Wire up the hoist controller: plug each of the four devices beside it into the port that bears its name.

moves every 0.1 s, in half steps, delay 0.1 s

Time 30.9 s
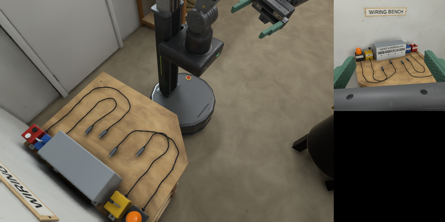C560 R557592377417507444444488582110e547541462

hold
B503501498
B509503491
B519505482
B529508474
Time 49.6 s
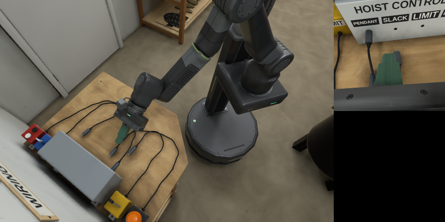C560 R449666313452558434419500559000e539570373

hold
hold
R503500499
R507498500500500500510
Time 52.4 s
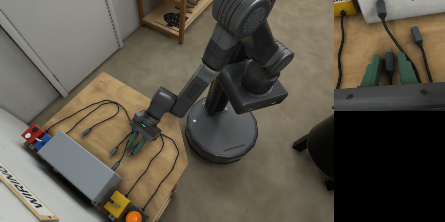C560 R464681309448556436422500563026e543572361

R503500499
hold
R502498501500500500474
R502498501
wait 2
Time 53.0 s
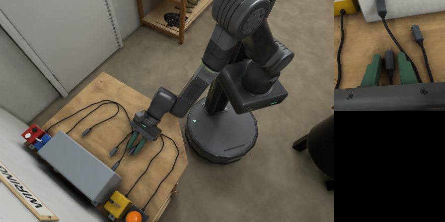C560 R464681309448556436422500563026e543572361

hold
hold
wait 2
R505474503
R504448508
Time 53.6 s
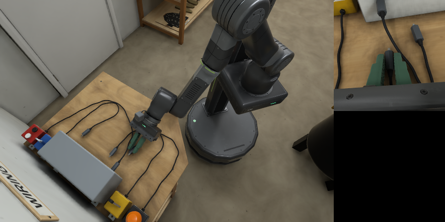C560 R464681309448556436422500563014e544571362

R495430514
R480432518500498500500
R449454518500494500500
R418480517500492500500
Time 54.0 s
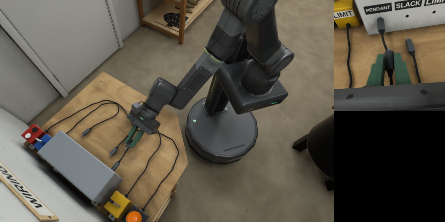C560 R461667312449556435422500562014e546566370

R405498518500492500500
R407502516499494502500
R415508507499494502500
R425516499500494500500
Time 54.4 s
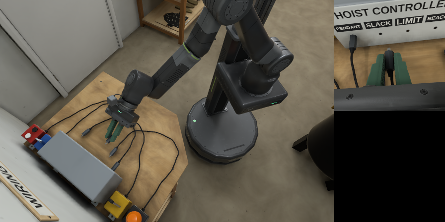C560 R440666315452556433419500558014e533576376

R449522489
R474524482
R491514484499500502500
R499504494
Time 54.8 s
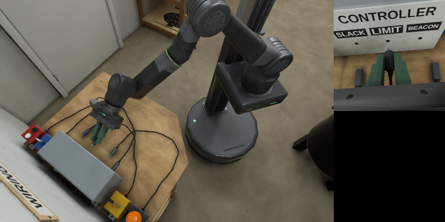C560 R430672313454557432417500556014e526583375

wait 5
R503498499
hold
hold
R498498492
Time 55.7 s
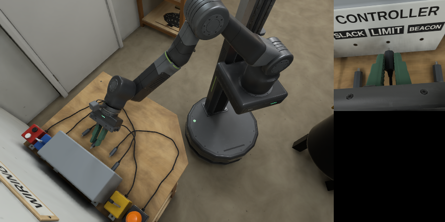C560 R430672313453556432417500556014e526583375

R494498484
R494500481
R492500483
R492500483
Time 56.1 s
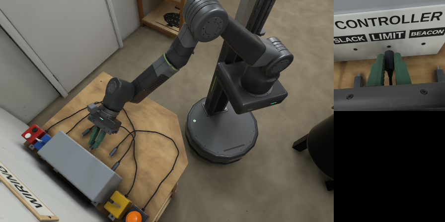C560 R428672310453556432418500557014e525585373

R490498479
R488498475
R485498473
R485498473
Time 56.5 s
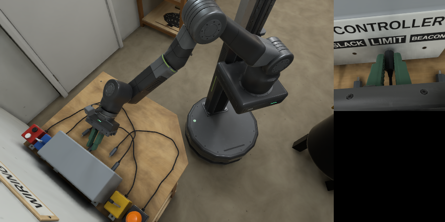C560 R427672308454557432417501556014e524587373

R491498482
R495498489
R502498497
R504498501
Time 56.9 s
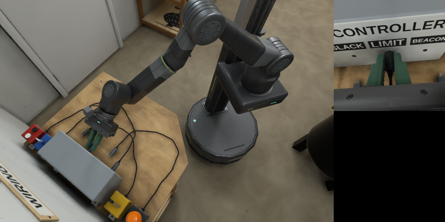C560 R427672308454557432417500556014e524587373

R506498502
R506498502
hold
hold
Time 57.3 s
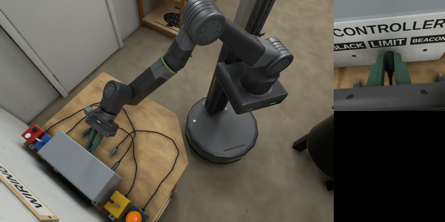C560 R427672308453556432418500557014e525586372

R506498502500500500512
hold
hold
hold
hold
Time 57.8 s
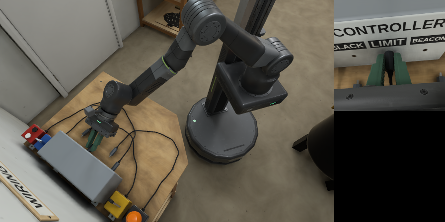C560 R427672308453556432418500557026e525586372

hold
hold
R503498499
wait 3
R507480507
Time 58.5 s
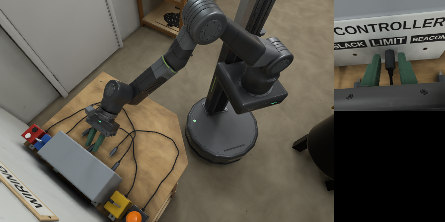C560 R428672308453556432418500557026e525586373

R517460514
R537456516
R559468514499498502500
R572486508
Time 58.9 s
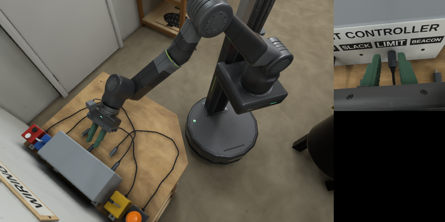C560 R433665311453556432418500557026e532577375

R574500502497498501500
R559504499497498501500
R542504499499498502500
R522502500
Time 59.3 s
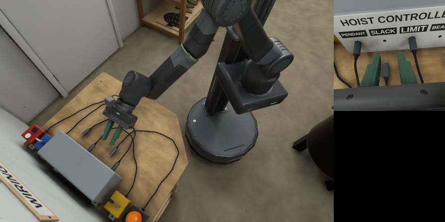C560 R447664311454554430417500555026e538571373

hold
hold
R499520494
R495544487
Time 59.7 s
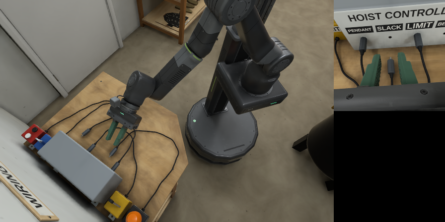C560 R448665311454554430416500555026e538572373

R492558483
R492558483
R496548488
R497536493
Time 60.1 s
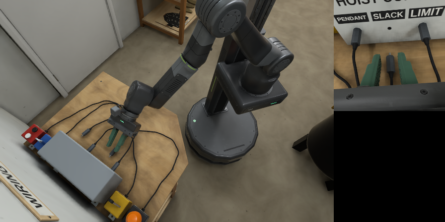C560 R446678308454554430416500555026e532580368

R499520497
hold
R503498499
hold
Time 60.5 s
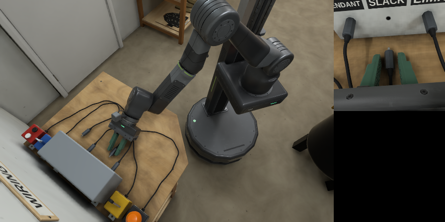C560 R446681307454554430416500555026e531582367

R503498499500500500474
hold
hold
hold
hold
